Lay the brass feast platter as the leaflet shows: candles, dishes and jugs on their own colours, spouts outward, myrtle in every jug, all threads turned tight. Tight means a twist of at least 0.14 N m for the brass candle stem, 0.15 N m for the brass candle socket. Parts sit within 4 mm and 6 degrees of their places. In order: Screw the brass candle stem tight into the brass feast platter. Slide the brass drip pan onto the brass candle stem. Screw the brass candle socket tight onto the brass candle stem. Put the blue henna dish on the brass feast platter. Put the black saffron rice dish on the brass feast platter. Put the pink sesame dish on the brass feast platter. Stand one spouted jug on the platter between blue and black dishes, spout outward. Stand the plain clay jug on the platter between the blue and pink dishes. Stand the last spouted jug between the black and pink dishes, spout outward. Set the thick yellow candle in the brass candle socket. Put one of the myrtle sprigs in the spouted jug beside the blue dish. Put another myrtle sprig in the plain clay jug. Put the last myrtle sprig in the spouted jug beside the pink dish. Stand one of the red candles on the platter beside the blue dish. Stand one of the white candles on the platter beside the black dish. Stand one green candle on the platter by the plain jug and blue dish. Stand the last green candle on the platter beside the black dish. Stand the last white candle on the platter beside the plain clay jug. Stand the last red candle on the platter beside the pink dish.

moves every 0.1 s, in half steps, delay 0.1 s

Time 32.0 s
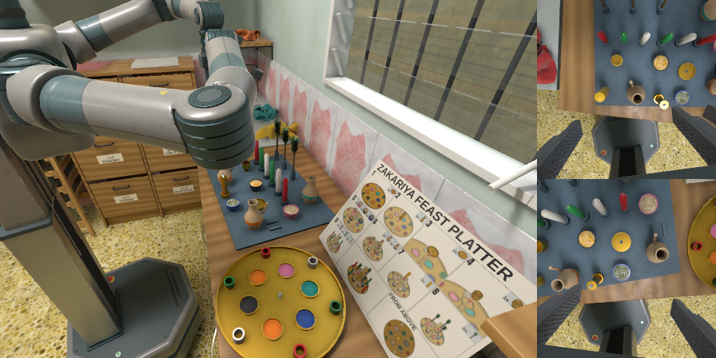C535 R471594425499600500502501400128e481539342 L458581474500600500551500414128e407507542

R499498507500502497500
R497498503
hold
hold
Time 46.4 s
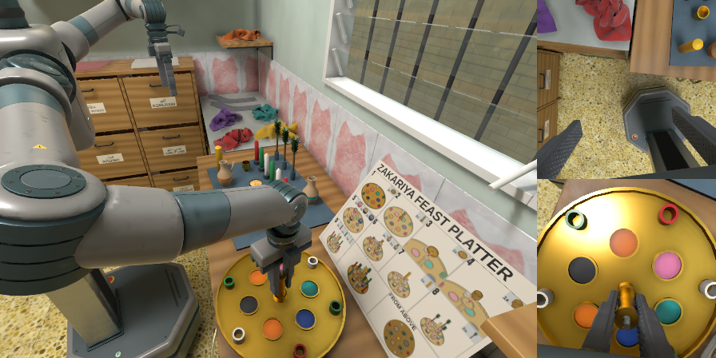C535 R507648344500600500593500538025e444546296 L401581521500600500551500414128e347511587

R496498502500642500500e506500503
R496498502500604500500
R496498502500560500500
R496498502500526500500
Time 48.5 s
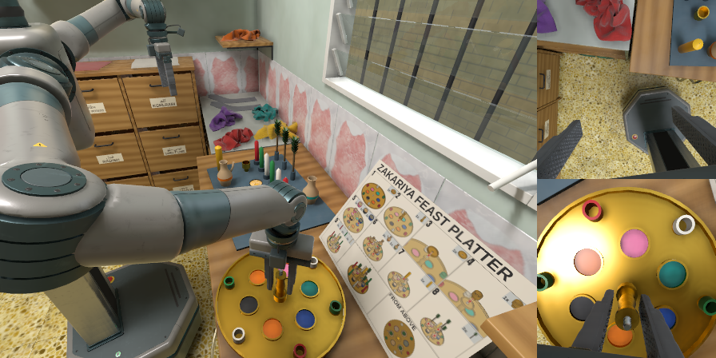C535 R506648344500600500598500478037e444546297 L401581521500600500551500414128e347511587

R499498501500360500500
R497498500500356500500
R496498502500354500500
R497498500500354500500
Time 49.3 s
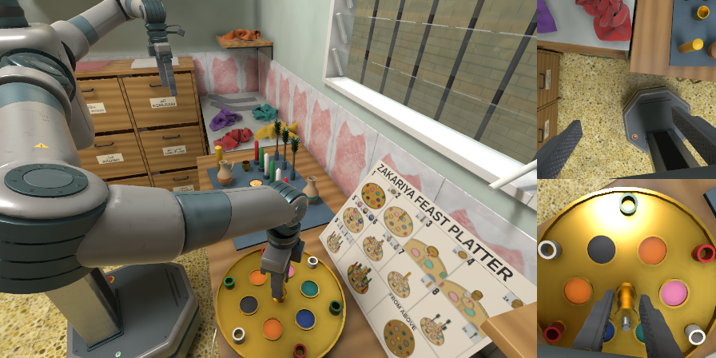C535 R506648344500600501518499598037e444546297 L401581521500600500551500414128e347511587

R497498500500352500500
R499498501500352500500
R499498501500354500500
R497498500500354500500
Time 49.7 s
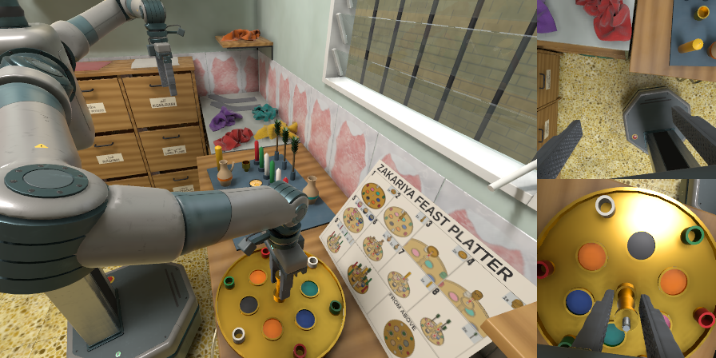C535 R506648344499600500450499586037e445546297 L401581521500600500551500414128e347511587

R497498500500354500500
R497496500501354499500
R497496500501354499500
R497496500501354499500
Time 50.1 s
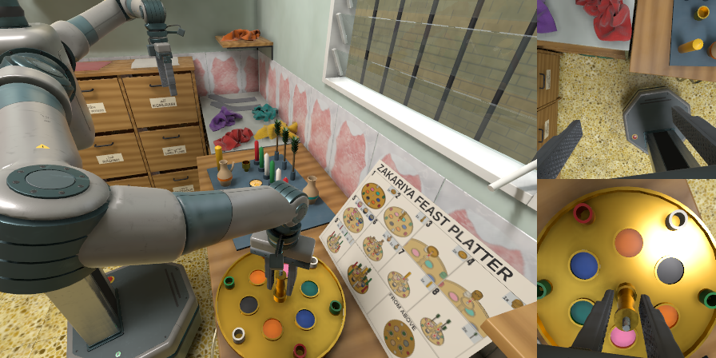C535 R506648344499600500401499514037e444546297 L401581521500600500551500414128e347511587

R496498502500352500500
R496498502500352500500
R499498501500352500500
R499496501500354500500
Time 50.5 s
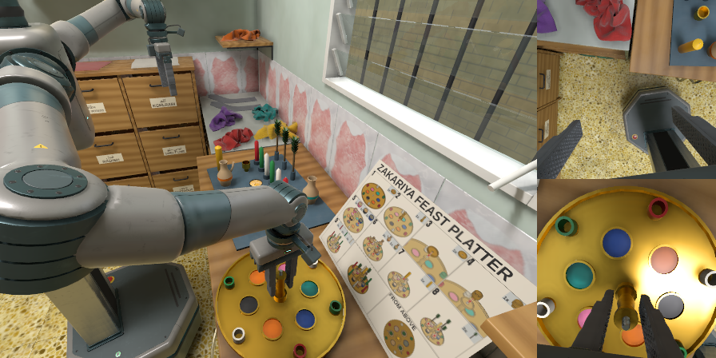C535 R506648344500600500421500438037e444547297 L401581521500600500551500414128e347511587

R499496501499354499500
R497496500499354499500
R497498500500360500500
R497498500500398500500
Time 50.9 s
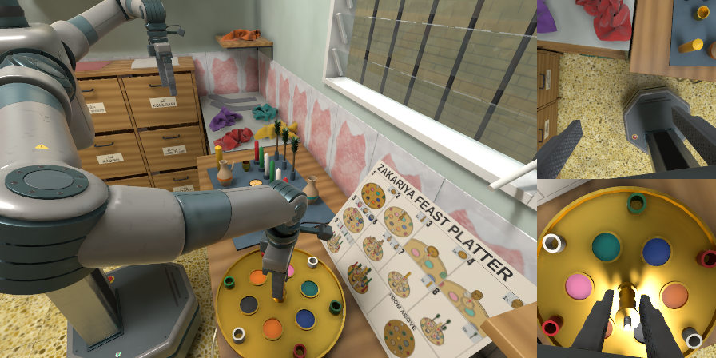C535 R506648345500600500490500401037e444547297 L401581521500600500551500414128e347511587

R497498500500442500500
hold
hold
hold
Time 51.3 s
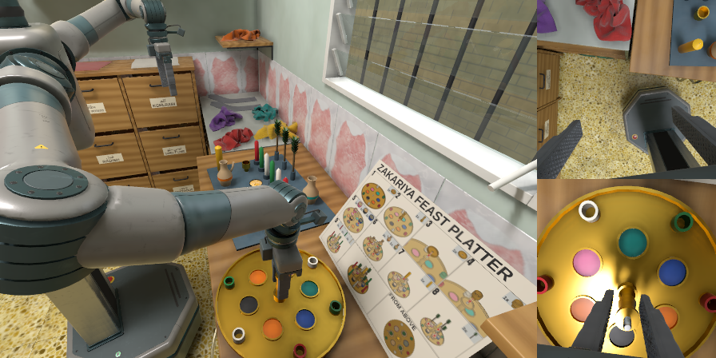C535 R506648344500600500524500403037e444547297 L401581521500600500551500414128e347511587

hold
R497498500500502500481
R497498500500510500500
R499498501500548500500
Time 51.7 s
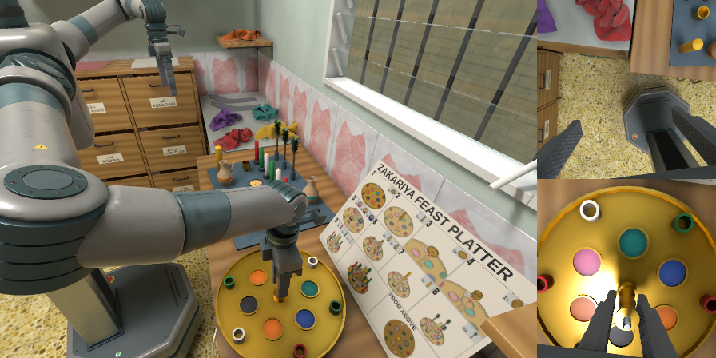C535 R506648344500600500523500403025e444547297 L401581521500600500551500414128e347511587

R497498503500590500500
R497498503500624500500
R497498503500638500491
R499498501500644500500
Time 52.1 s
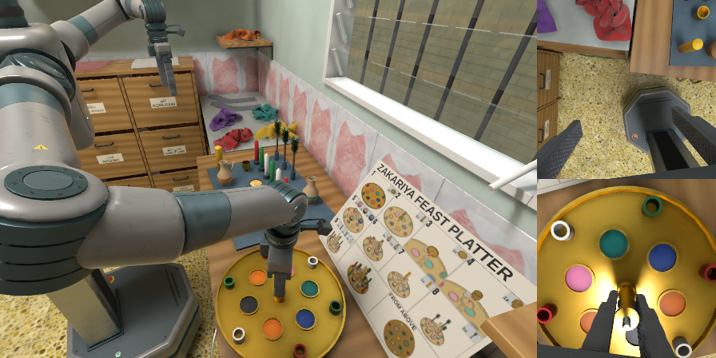C535 R506648344500600500478500403025e444547297 L401581521500600500551500414128e347511587

R497498500500646500500
R497498500500646500500
R497498500500646500500
R497498500500646500500
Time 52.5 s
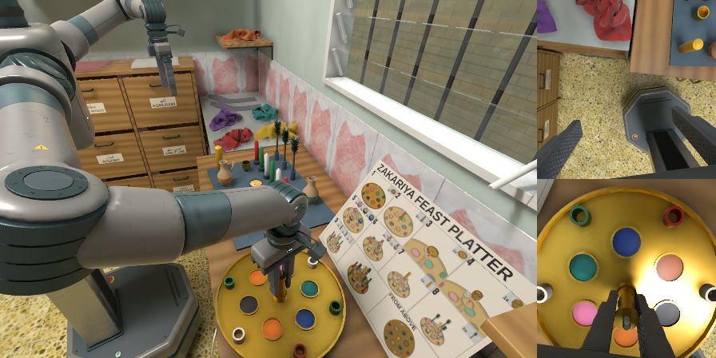C535 R506648344500600500415500448025e444547297 L401581521500600500551500414128e347511587

R497498500500646500500
R497498500500646500500
R497498500500648500500
R496498502500648500500
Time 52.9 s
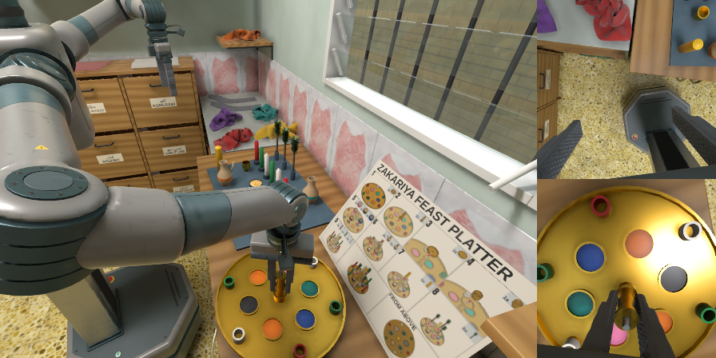C535 R507648345500600500406500534025e444547297 L401581521500600500551500414128e347511587

R496498502500648500500
R496498502500646500500
R496498502500646500500
R496498502500646500500
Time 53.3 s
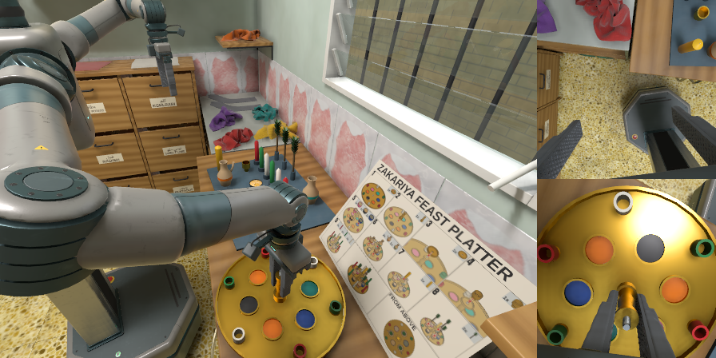C535 R507648344500600500460500592025e444547297 L401581521500600500551500414128e347511587

R496498502500646500500
R496498502500646500500
R496498502500646500500
R496498502500646500500
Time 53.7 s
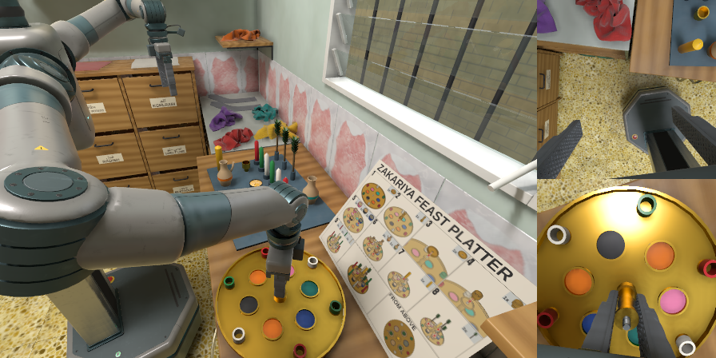C535 R507648344500600500528500596025e444547297 L401581521500600500551500414128e347511587

R496498502500646500500
R496498502500646500500
R496498502500648500500
R496498502500648500500
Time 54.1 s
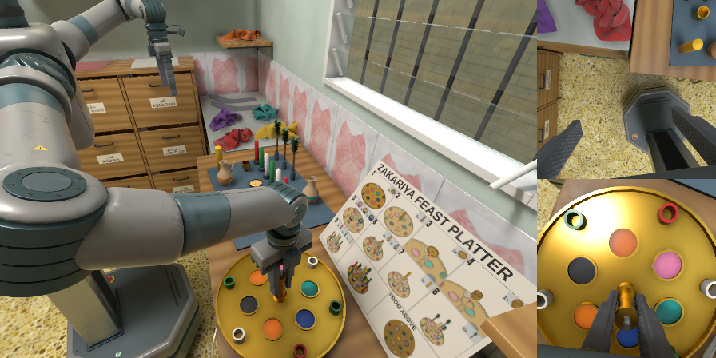C535 R507648344500600500593500537025e444547296 L401581521500600500551500414128e347511587

R496498502500640500500
R496498502500602500500
hold
hold
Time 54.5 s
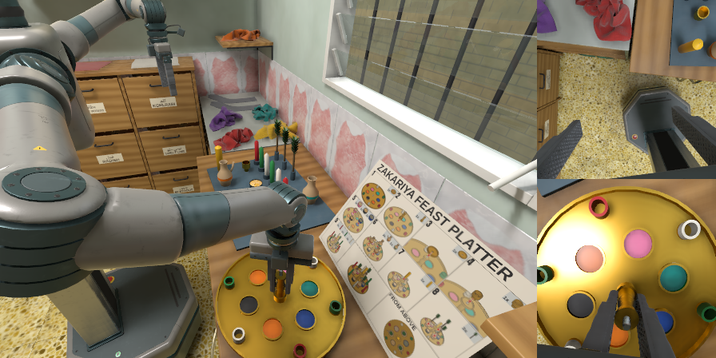C535 R507648344500600500597500476025e444547296 L401581521500600500551500414128e347511587

hold
hold
hold
R497498503500498500512
R497498503500488500500
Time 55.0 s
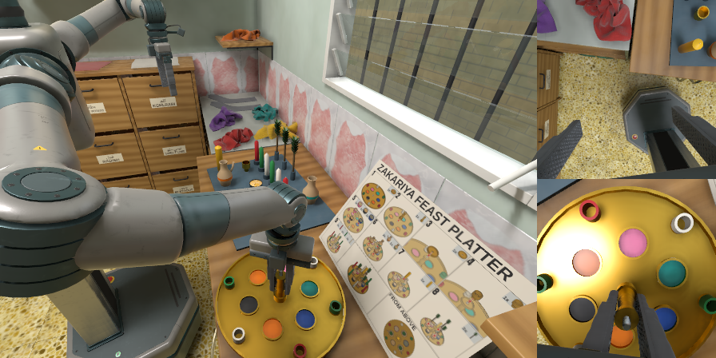C535 R507648344500600500596500473025e444547296 L401581521500600500551500414128e347511587

R497498503500452500500
R497496500499410499500
R497498500500376500500
R497496500500362500500
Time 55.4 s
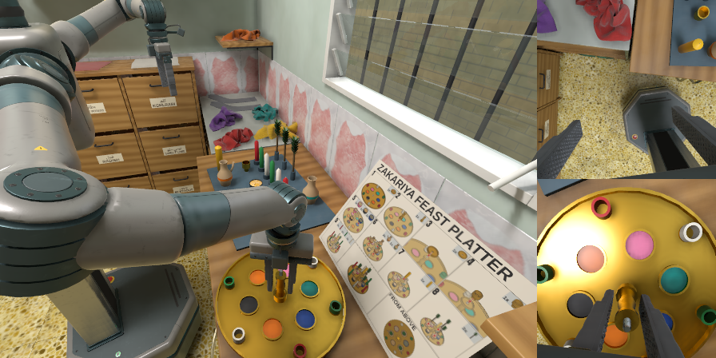C535 R506649345500600500600500501037e444547297 L401581521500600500551500414128e347511587

R497496500500356500500
R499496501500354500500
R497498500500354500500
R497498500500354500500
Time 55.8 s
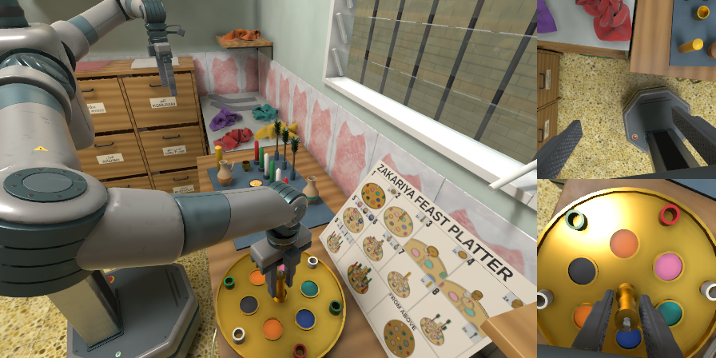C535 R506648345500600500570500571037e444547297 L401581521500600500551500414128e347511587

R497498500501354499500
R497498500501354499500
R497498500501354499500
R497496500500354500500
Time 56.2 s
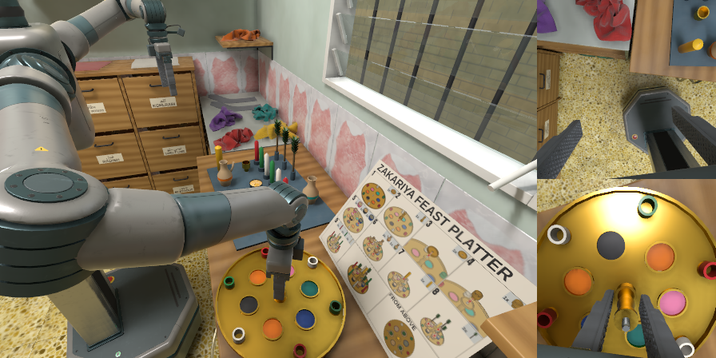C535 R506649344500600501497499600037e444547297 L401581521500600500551500414128e347511587

R499496501500354500500
R499496501500354500500
R499498501500354500500
R497498500500354500500
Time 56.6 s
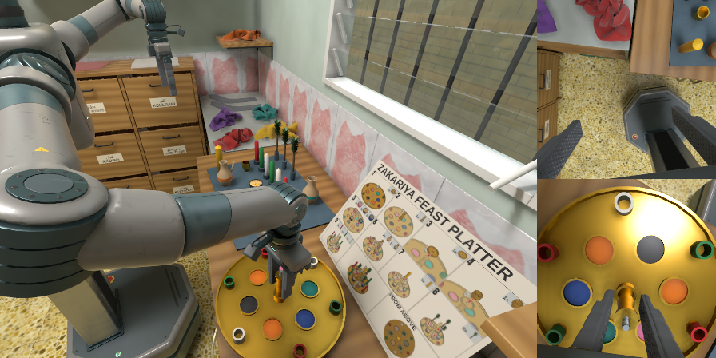C535 R506649345499600500434499575037e444548297 L401581521500600500551500414128e347511587

R497498500500354500500
R497498500500354500500
R497498500500354500500
R497496500500354500500
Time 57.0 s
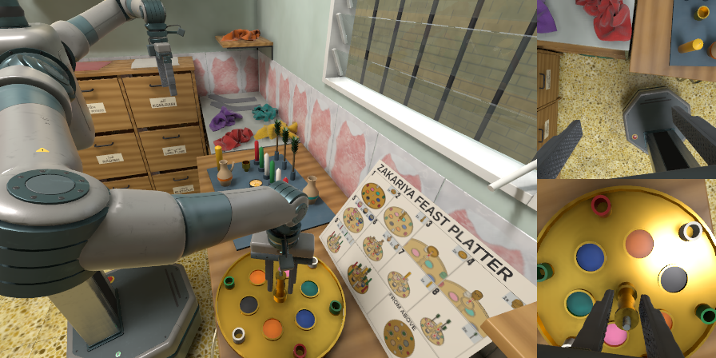C535 R507649345499600500400499494037e444548297 L401581521500600500551500414128e347511587

R497496500500354500500
R497496500500354500500
R497498500500354500500
R497498500500354500500
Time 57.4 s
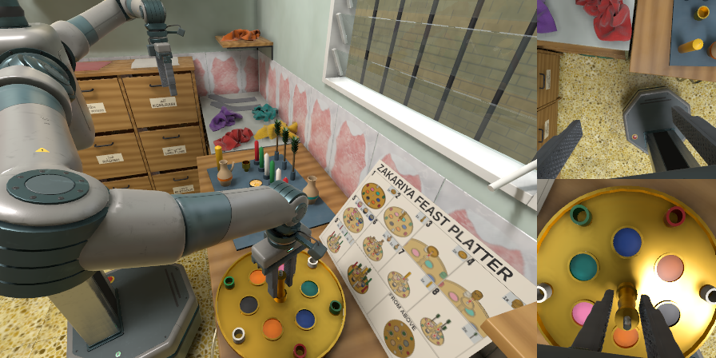C535 R506649344500600500435499424037e444548297 L401581521500600500551500414128e347511587

R497498500500354500500
R497496500500362500500
R497496500500398500500
hold
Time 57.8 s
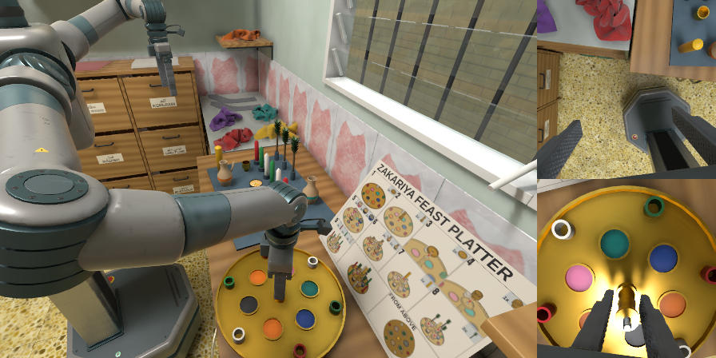C535 R506649344500600500507500400037e444548297 L401581521500600500551500414128e347511587

R497498500500476500500
hold
hold
hold
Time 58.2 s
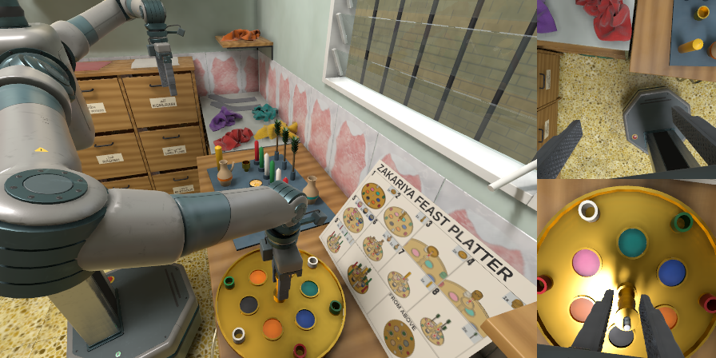C535 R506649344500600500524500403037e444548297 L401581521500600500551500414128e347511587

hold
R496498502500502500480
R497498503500510500500
R497498503500548500500
